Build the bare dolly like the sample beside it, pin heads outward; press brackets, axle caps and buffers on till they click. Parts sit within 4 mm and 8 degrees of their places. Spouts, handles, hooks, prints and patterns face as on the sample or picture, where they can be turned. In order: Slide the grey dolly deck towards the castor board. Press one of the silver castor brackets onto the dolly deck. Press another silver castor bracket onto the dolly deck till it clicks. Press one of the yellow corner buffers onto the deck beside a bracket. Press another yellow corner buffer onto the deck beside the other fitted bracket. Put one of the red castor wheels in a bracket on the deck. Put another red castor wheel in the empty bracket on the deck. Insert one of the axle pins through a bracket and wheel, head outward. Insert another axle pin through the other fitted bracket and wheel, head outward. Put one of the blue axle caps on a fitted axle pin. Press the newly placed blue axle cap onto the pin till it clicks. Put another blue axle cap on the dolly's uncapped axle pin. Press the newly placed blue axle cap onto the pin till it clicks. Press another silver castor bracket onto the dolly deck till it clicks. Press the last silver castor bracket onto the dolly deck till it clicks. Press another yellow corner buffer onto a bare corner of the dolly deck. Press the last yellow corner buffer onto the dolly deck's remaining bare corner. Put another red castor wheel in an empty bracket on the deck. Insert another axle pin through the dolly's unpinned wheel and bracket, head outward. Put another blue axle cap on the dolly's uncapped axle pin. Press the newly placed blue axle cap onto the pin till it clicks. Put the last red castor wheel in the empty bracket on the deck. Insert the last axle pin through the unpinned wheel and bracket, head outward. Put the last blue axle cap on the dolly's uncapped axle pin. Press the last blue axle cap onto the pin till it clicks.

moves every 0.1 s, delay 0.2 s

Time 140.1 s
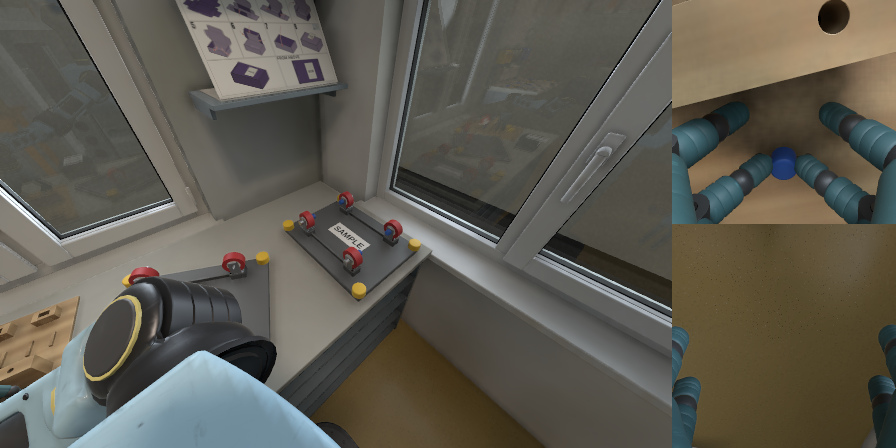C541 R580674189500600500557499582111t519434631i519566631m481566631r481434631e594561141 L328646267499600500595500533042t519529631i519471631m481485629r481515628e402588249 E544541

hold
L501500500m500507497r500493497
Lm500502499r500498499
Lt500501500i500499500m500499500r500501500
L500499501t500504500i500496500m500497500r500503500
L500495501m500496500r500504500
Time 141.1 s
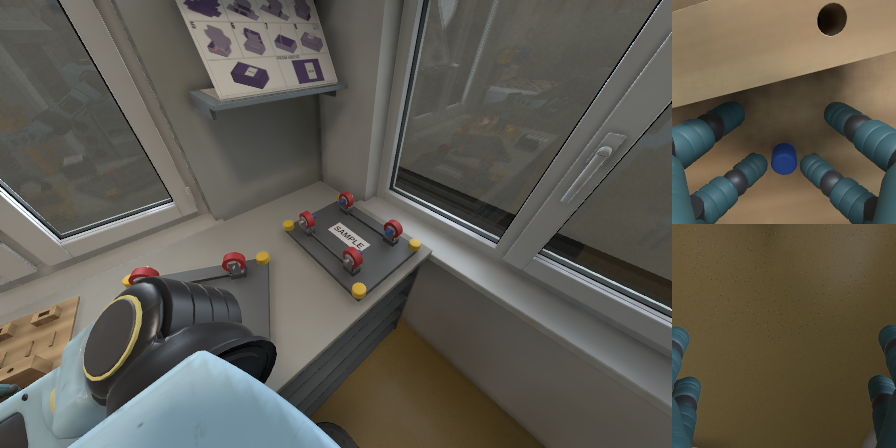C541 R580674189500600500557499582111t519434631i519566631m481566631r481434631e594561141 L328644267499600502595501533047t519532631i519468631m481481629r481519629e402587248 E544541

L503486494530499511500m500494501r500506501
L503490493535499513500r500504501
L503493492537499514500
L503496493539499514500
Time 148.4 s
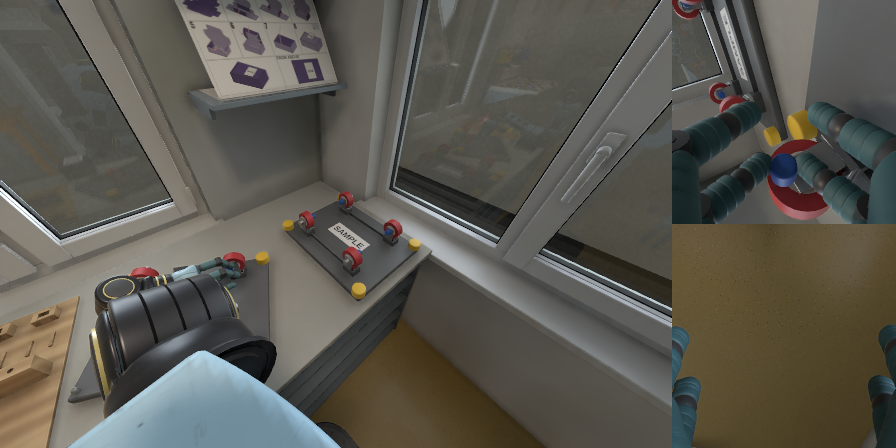C541 R580674189500600500557499582111t519434631i519566631m481566631r481434631e594561141 L426627339567546558451586488027t519522631i519478631m481485630r481515630e439619252 E544541

L500510502501501500500
L500506503
L499502504
L499500505
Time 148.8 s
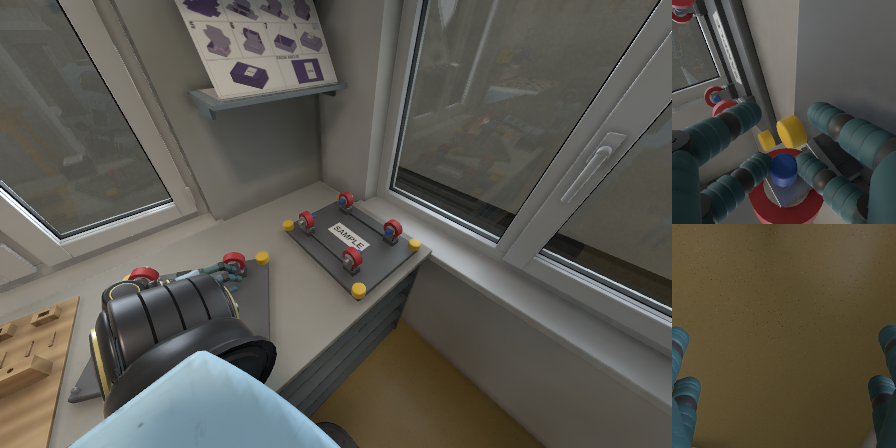C541 R580674189500600500557499582111t519434631i519566631m481566631r481434631e593561141 L426632339568545558451586490027t519522631i519478631m481485630r481515630e440619252 E544541

L498500505
L498500506
L498500506
L499500505
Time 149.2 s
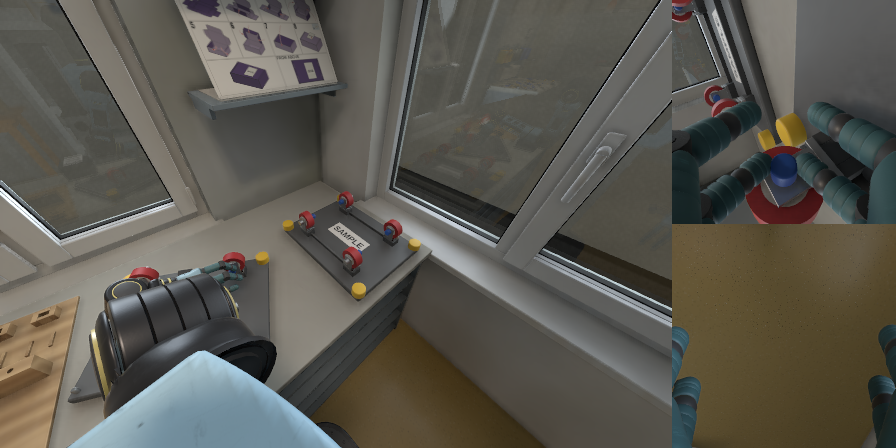C541 R580674189500600500557499582111t519434631i519566631m481566631r481434631e593561141 L426632341568545558450586490027t519522631i519478631m481485630r481515630e439619254 E544541

L499500504
hold
hold
hold
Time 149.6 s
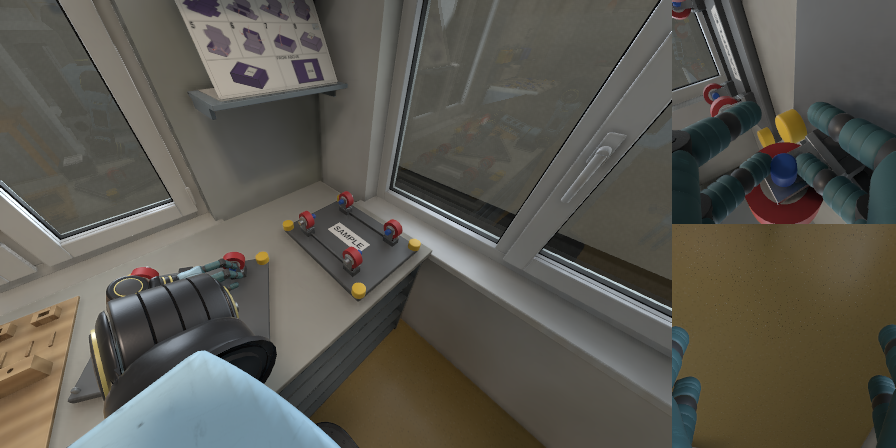C541 R580674189500600500557499582111t519434631i519566631m481566631r481434631e594561141 L425632343568545558450586490027t519522631i519478631m481485630r481515630e438620255 E544541

L500501500m500507497r500492497
Lm500503499r500497499
Lt500501500i500499500m500499500r500501500
L500499500t500504500i500496500m500497500r500503500
L500495500t500506500i500494500m500495500r500505500
L500490500t500516500i500484500m500479501r500521501
L500478500497499499500t500525500i500475500m500469501r500531501e496499504
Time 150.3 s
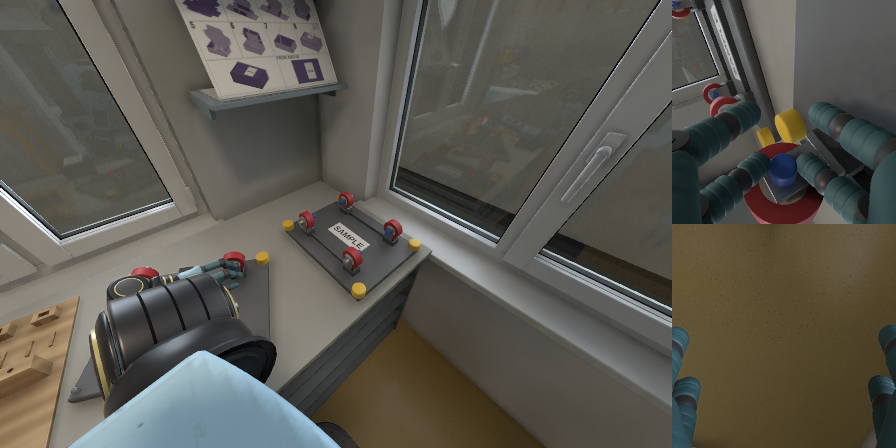C541 R580674189500600500557499582111t519434631i519566631m481566631r481434631e594561141 L425632343568545558450586490032t519524631i519476631m481483630r481517630e438620255 E544541

L500467501493498497500t500520500e486495502
L499458504486495493500e472489502
L499456507480493490500e463485505
L499462509474491487500r500503500e456479506
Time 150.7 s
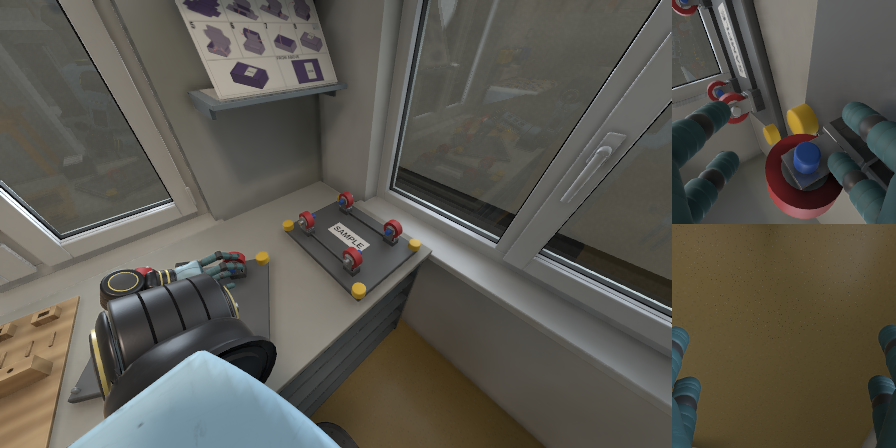C541 R580674189500600500557499582111t519434631i519566631m481566631r481434631e594561141 L425626343567547557451586487074t519546632i519456632m481458632r481542631e436619256 E544541

L499471510469489486500e458478511
L499483511466487486500e465479514
L498492512465486487500e471482517
L499500512465485488500e471477512
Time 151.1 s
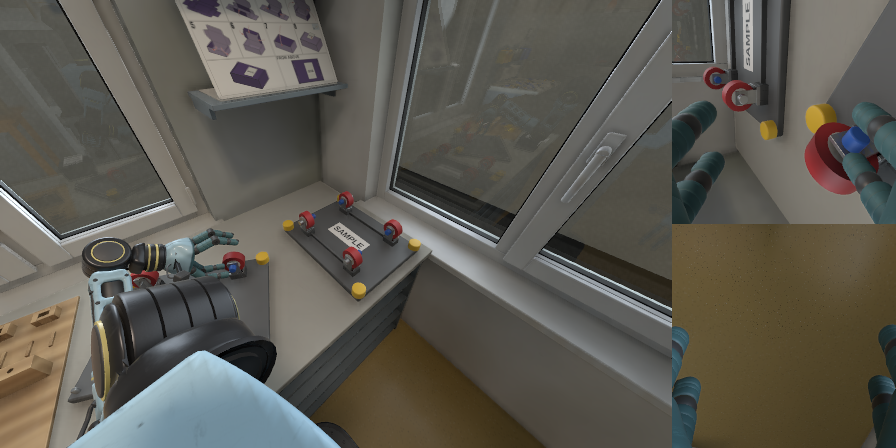C541 R580674189500600500557499582111t519434631i519566631m481566631r481434631e594561141 L425612345569553549466584457082t519549631i519451632m481451631r481549631e422612258 E544541

L499506511465484489500e473477511
L498510511465483491500
L498514511465482492500
L499516511465482494500
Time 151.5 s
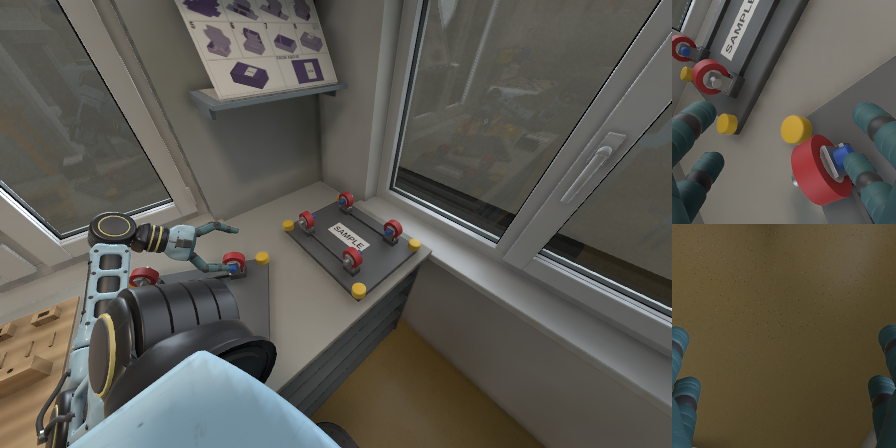C541 R580674189500600500557499582111t519434631i519566631m481566631r481434631e594561141 L425611349570562536488560421083t519549631i519451632m481451631r481549631e411605263 E544541

L499519511467482495500
L499521509472484497500
L499523507478487498500
L499522504486492499500
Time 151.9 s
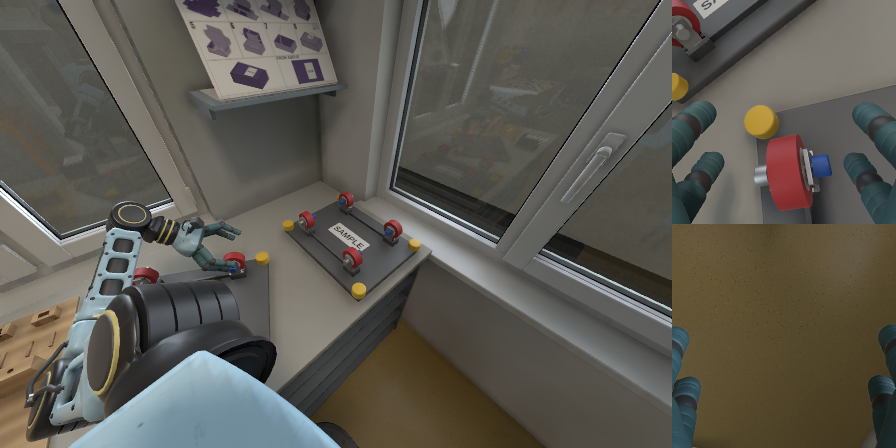C541 R580674188500600500557500582111t519434631i519566631m481566631r481434631e594561141 L424618353569569522514516402083t519549631i519451632m481451631r481549631e406599271 E544541

L500519502
L500514500
L500509499500499500500
hold
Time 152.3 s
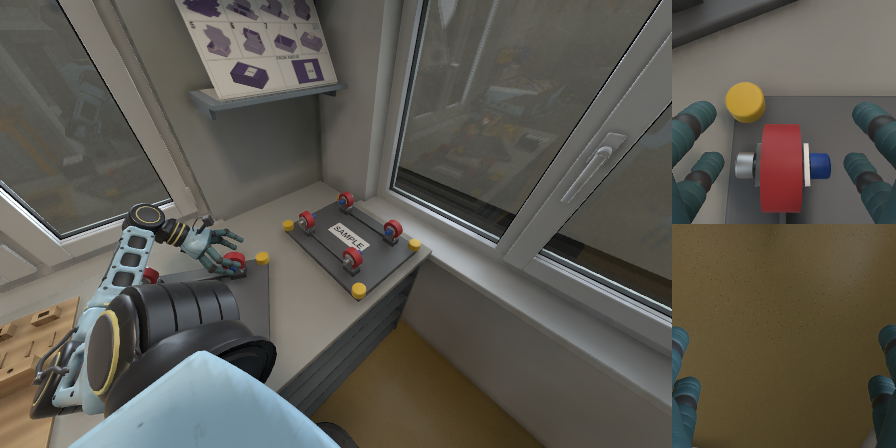C541 R580674188500600500557500582111t519434631i519566631m481566631r481434631e594561141 L424625355569571516523500403083t519549631i519451632m481451631r481549631e406599273 E544541

hold
L500500500
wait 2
Lt500489500i500511500m500512500r500488500
hold
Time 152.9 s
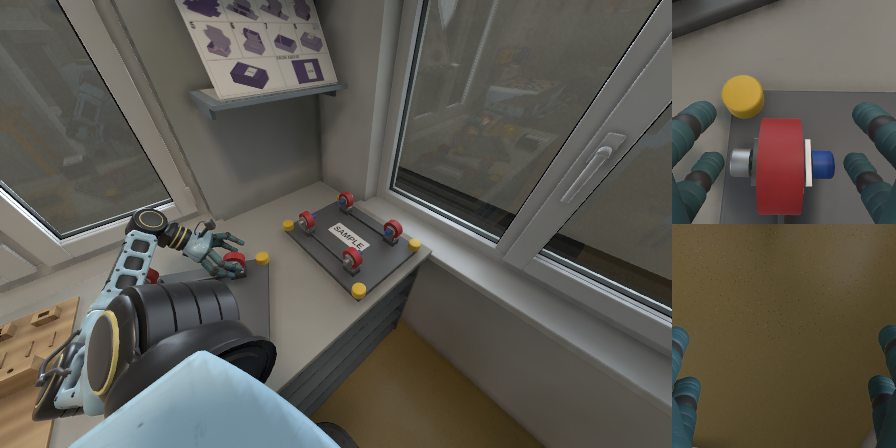C541 R580674188500600500557500582111t519434631i519566631m481566631r481434631e594561141 L424627355569571517524500403083t519549631i519451632m481451631r481549631e406599273 E544541

Lt500489500i500510500m500512500r500489500
Lt500489500i500511500m500499500r500489500
Lt500499500i500502500m500504500r500496500
Lt500493499i500513498m500517498r500484498
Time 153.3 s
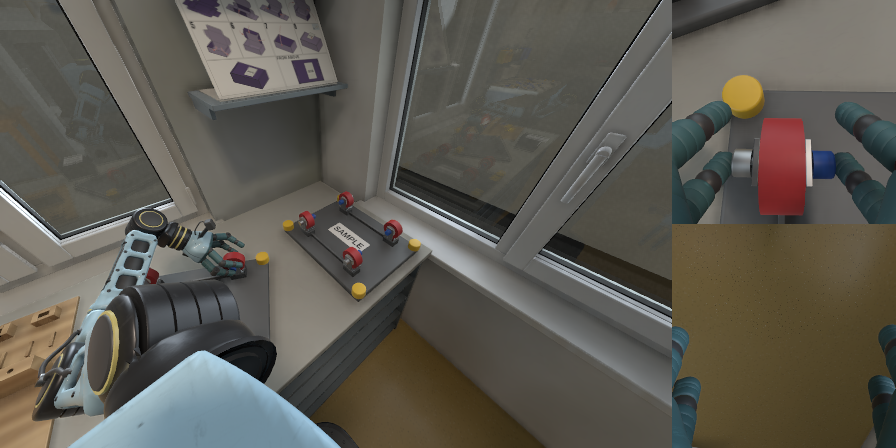C541 R580674188500600500557500582111t519434631i519566631m481566631r481434631e594561141 L424627355569571517524500403060t519538631i519461632m481460631r481540631e406599273 E544541

Lt500486496i500525493m500533493r500471493
Lt500478494i500534489m500542488r500461488
Lt500485496i500524492m500540489r500463489
Lt500509503i500484504m500510500r500492500
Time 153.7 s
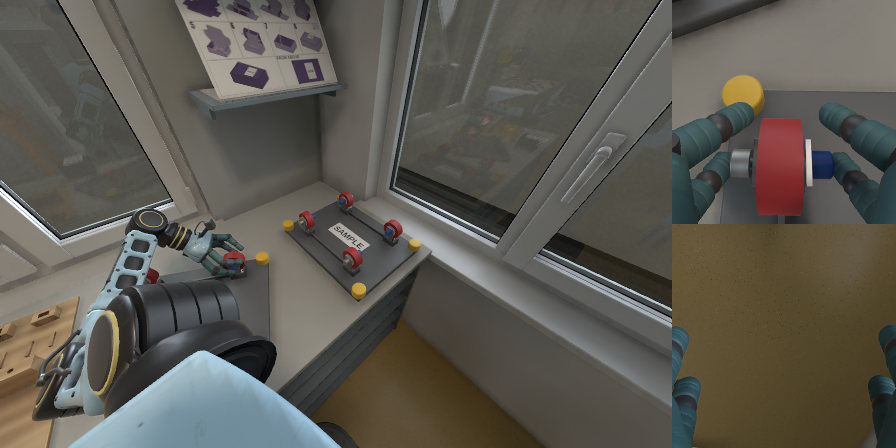C541 R580674188500600500557500582111t519434631i519566631m481566631r481434631e594561141 L424627355569571517524500403029t519525629i519480628m481460631r481538631e406599273 E544541

Lt500516505i500472508m500512500r500491500
Lt500515504i500468507m500514500r500489500
Lt500505501m500516499r500486499
Li500498500m500518499r500484499
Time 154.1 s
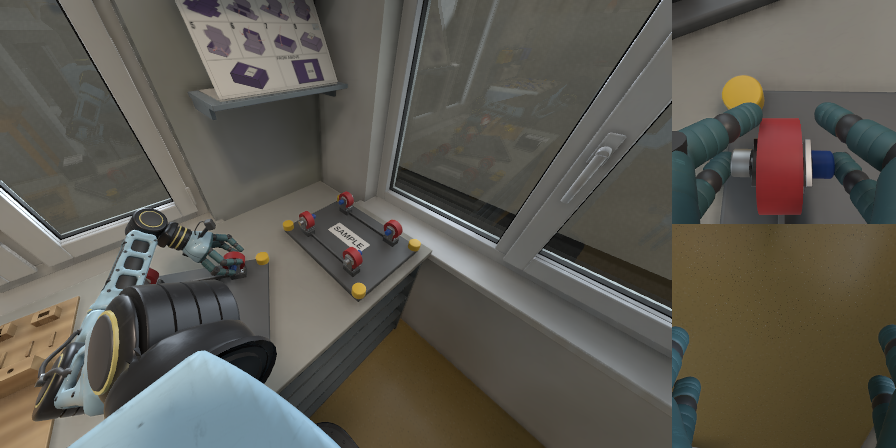C541 R580674189500600500557500582111t519434631i519566631m481566631r481434631e594561141 L424627355569571517524500403039t519529631i519474631m481460631r481539632e406599273 E544541

Lt500499500i500506499m500519498r500482498
Lm500521497r500481497
Lm500523497r500479497
Lm500524496r500478496
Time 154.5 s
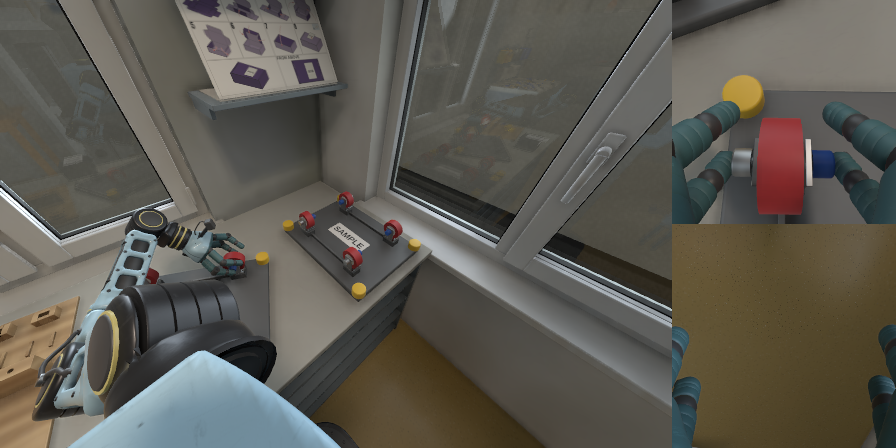C541 R580674188500600500557500582111t519434631i519566631m481566631r481434631e594561141 L424627355568571517524500403048t519531631i519467632m481461632r481539632e406599273 E544541

Lm500526496r500476496
L501500499i500501500m500528495r500475495
Lm500529494r500473495
Lm500531494r500472494
Lm500532493r500471494
Lm500534492r500469493
Lm500535491r500468492
Lm500536490r500466491
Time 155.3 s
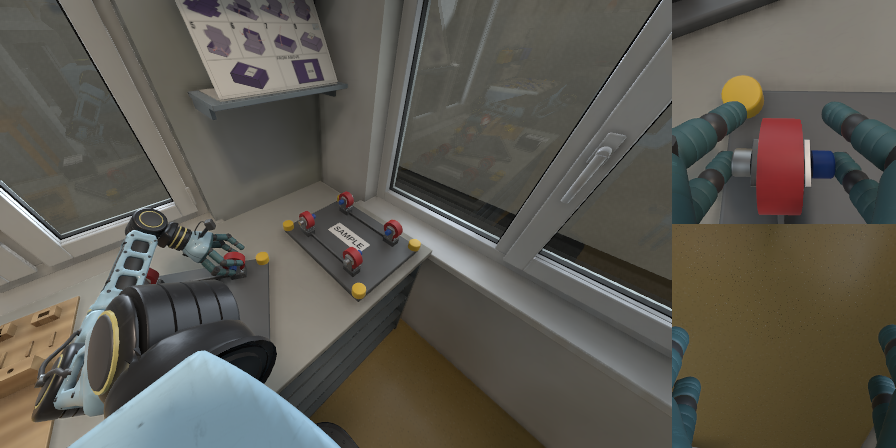C541 R580674188500600500557500582111t519434631i519566631m481566631r481434631e594561141 L424627354568571517524500403045t519531632i519470631m481461632r481538632e406599272 E544541

Lm500538490r500465491
Lm500539489r500464490
Lm500540488r500462489
Lm500541487r500461488
Lm500542486r500460487
Lm500543485r500459486
Lm500544485r500458486
Lm500545485r500457486
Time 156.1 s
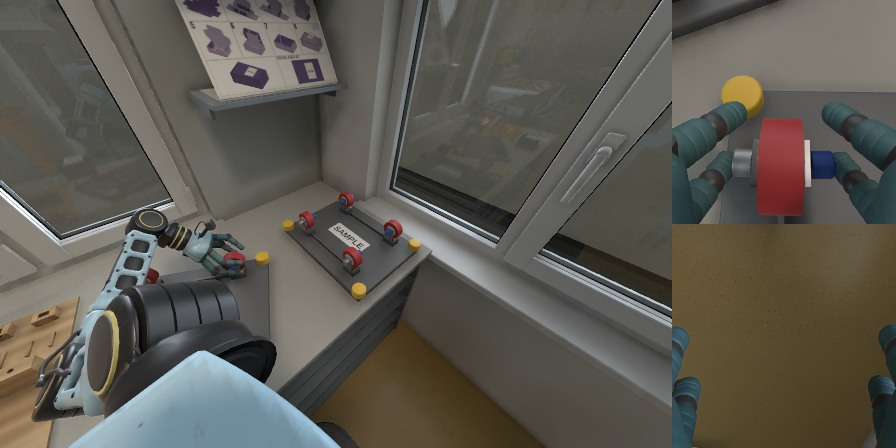C541 R580674188500600500557500582111t519434631i519566631m481566631r481434631e594561141 L424627354568571517524500403045t519531632i519470631m481462632r481538631e406599272 E544541

Lm500546484r500457485
Lr500456485
Lr500455485
Lr500454484
Lt500508500i500490500m500524496r500476496
Lt500523500i500486500m500486499r500514499
Lt500522500i500486500m500486499r500514499
Li500487499m500486498r500514498
Lt500505499i500490500m500489499r500511499
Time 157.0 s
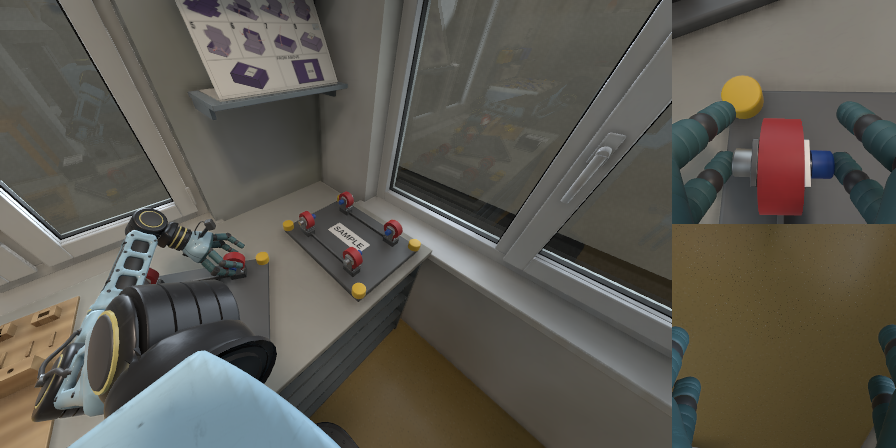C541 R580674189500600500557499582111t519434631i519566631m481566631r481434631e594561141 L424627354569571517524500403069t519545632i519460631m481458632r481541632e406599272 E544541

Li500492500m500494500r500506500
Li500494500
Li500496500m500500501
hold
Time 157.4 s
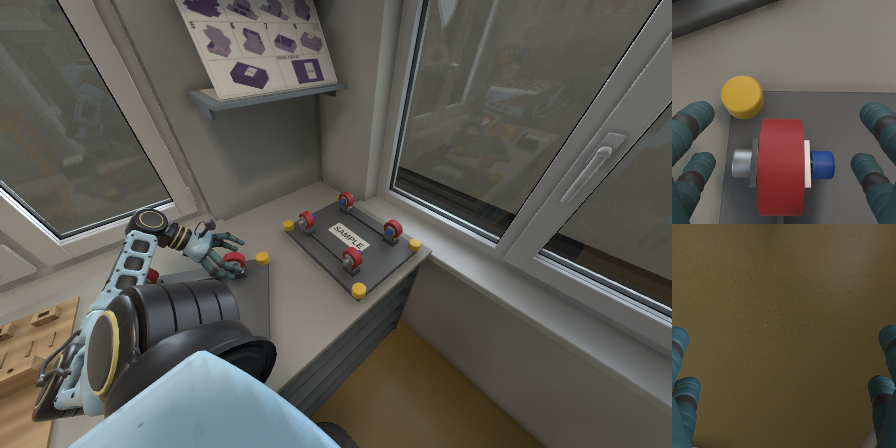C541 R580674188500600500557500582111t519434631i519566631m481566631r481434631e594561141 L424627354569571517524500403089t519554631i519449631m481445631r481554631e406599272 E544541

Lm500501500
Lr500499500
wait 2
L500496500t500497501i500504501m500504501r500495501
L500492500t500493500i500509501m500510501r500490501
L500482500t500499500i500501500m500501500r500499500
L500474499i500498499
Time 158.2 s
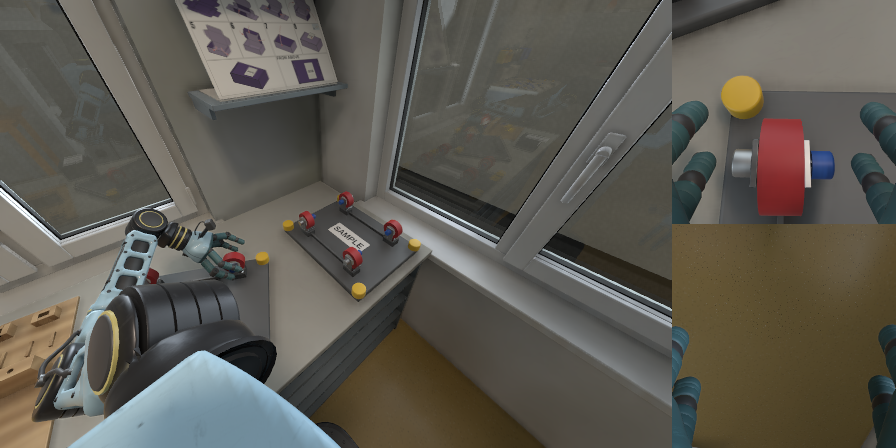C541 R580674188500600500557500582111t519434631i519566631m481566631r481434631e594561141 L424627354569571517524500403091t519554631i519446631m481446631r481554631e406599272 E544541

L500466499r500505500
L500465499t500502500r500503500
L500469500
L500477500m500499500
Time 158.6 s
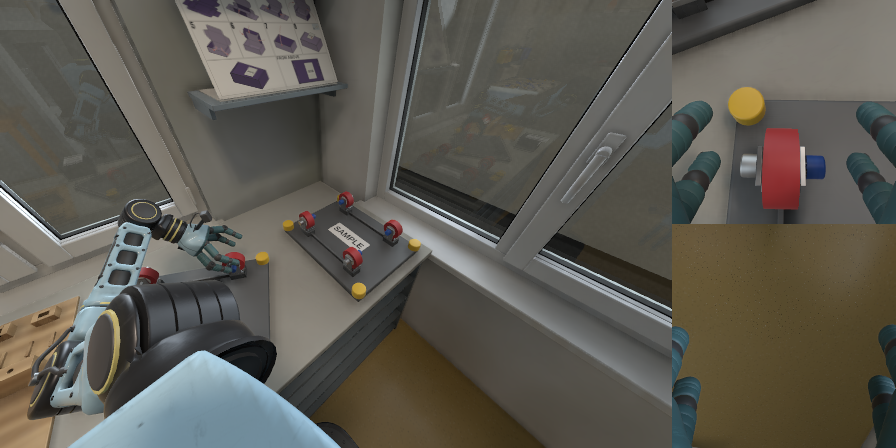C541 R580674188500600500557500582111t519434631i519566631m481566631r481434631e594561141 L424617354568571517524500403089t519552631i519448631m481448631r481553631e404597274 E544541

L500487500
hold
hold
hold
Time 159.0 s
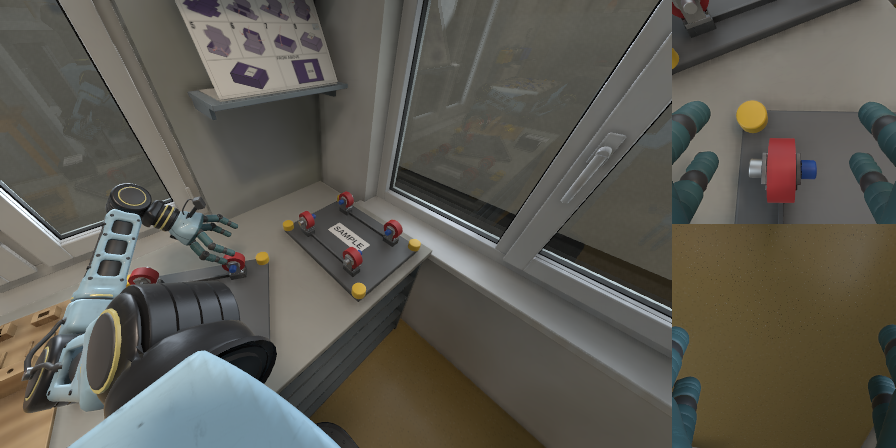C541 R580674189500600500557500582111t519434631i519566631m481566631r481434631e594561141 L424610354568571517524500403090t519553631i519447631m481447631r481553631e403596275 E544541

B499500500
B494500500
B483501501
B470503502
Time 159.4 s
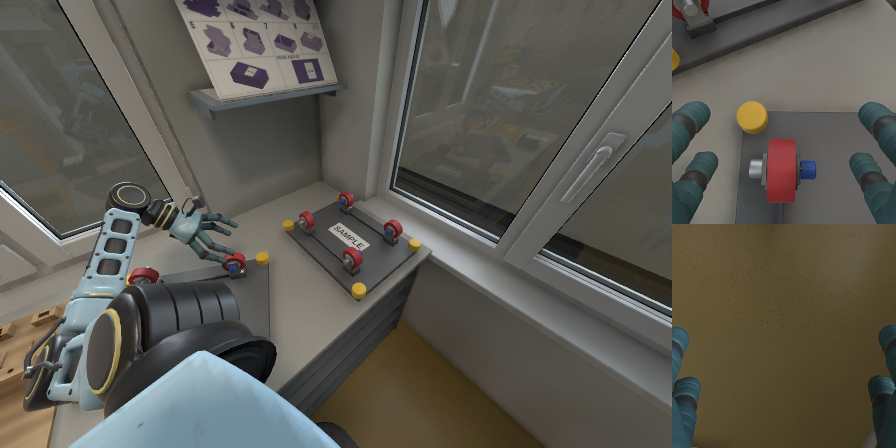C541 R580674188500600500557500582111t519434631i519566631m481566631r481434631e594561141 L424610354568571517524500403090t519553631i519447631m481447631r481553631e403595275 E544541

B458504502
B449504503
B441504503
B437505504
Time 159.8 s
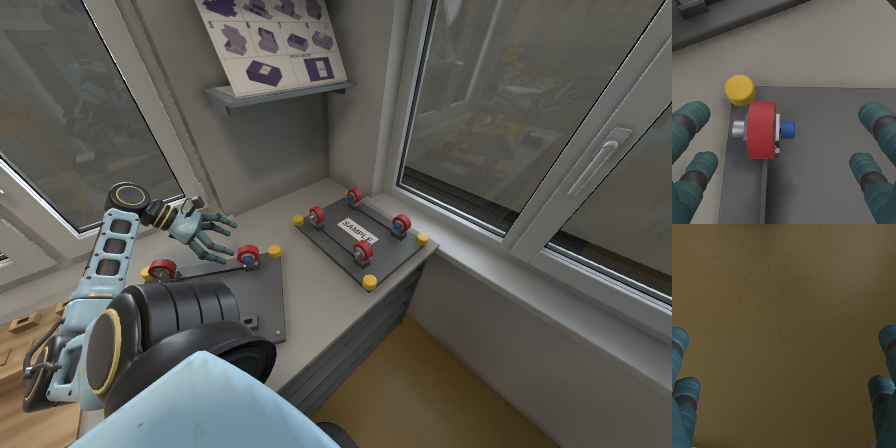C541 R580674188500600500557500582111t519434631i519566631m481566631r481434631e595561142 L423610354568571517524500403090t519553631i519447631m481447631r481553631e405595276 E544541

B435505504
B435505504
B437505503
B443504503
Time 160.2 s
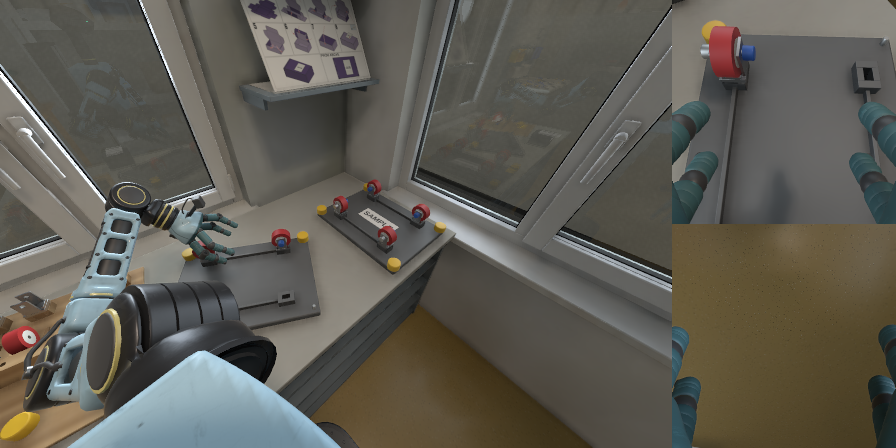C541 R580674188500600500557500582111t519434631i519566631m481566631r481434631e596561143 L424610354569571517524500403090t519553631i519447631m481447631r481553631e406595278 E544541

B451503503
B461503502
B472502501
B484501501
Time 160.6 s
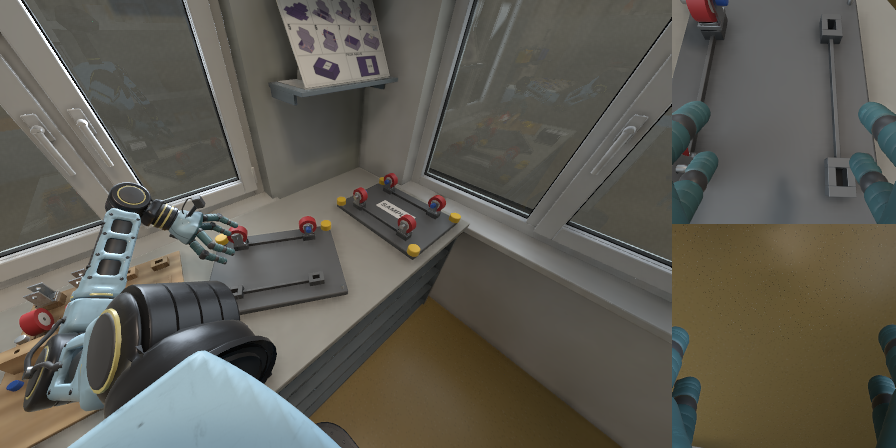C541 R580674189501600501557499582111t519434631i519566631m481566631r481434631e596561143 L424610355569571517524500403090t519553631i519447631m481447631r481553631e406596277 E544541

hold
hold
hold
hold
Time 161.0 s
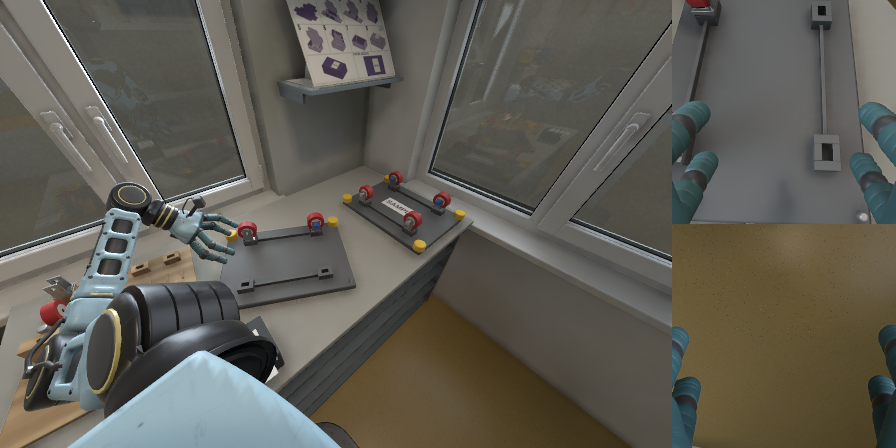C541 R580674189501600500557499582111t519434631i519566631m481566631r481434631e594561141 L424610355569571517524500403090t519553631i519447631m481447631r481553631e404596276 E544541

hold
hold
hold
hold
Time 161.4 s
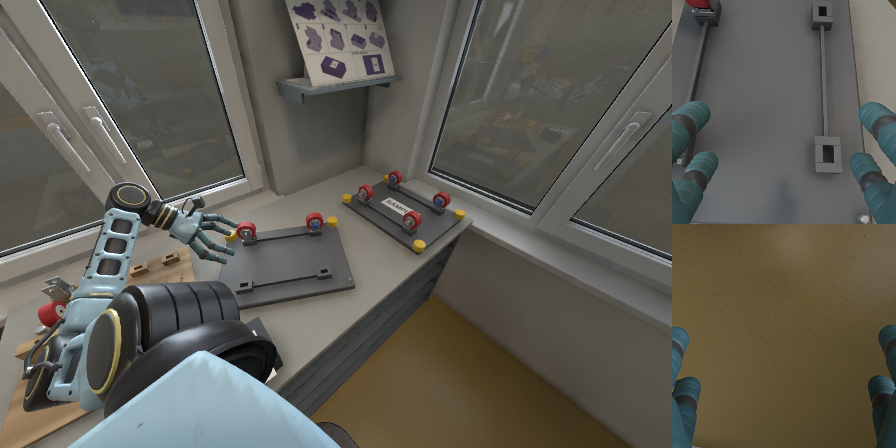C541 R580674189500600500557499582111t519434631i519566631m481566631r481434631e594561141 L424610354569571517524500403090t519553631i519447631m481447631r481553631e403595275 E544541

L496499498498497501500t500490500i500511500m500510500r500490500
L489498497495493502500t500489500i500512500m500511500r500489500
L478498494490486505500t500489500i500512500m500511500r500489500
L469500491486480507500t500489500i500512500m500511500r500489500
L460503488482474509500t500489500i500512500m500511500r500489500
